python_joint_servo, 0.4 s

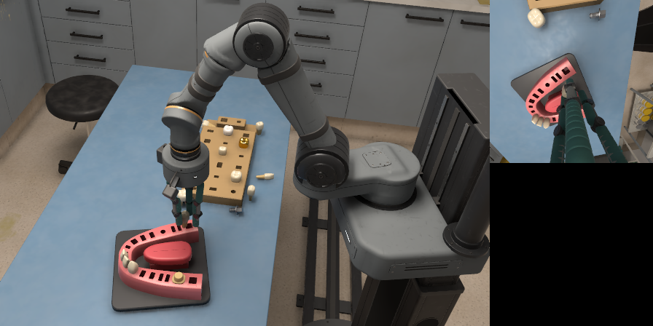R joints -8 24 23 129 -9 33 47, 486 -58 966, -1 0 -100, -95 -33 1, 29. Torso joints 820. Base. Camera 505 818 1869, -13 -76 -64, -99 12 5
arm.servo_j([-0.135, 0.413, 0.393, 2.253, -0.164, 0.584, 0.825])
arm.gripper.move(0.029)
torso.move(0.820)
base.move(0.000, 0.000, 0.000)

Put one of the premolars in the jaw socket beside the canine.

arm.servo_j([-0.230, 0.259, 0.527, 1.967, -0.205, 0.751, 0.791])
arm.gripper.move(0.024)
